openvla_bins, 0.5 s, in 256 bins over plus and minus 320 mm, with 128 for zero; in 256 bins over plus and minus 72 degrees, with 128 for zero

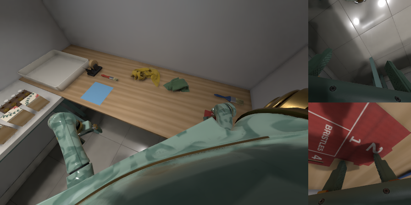R 429 102 677, 43 29 86, -41 -79 46, 57. L -372 190 594, 0 53 85, -91 36 -22, 110. Base. Head -25 58. Camera 644, 0 -53 -85

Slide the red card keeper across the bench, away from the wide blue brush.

105 129 128 124 115 123 134 128 128 128 128 128 128 255 128 128 128 128 128
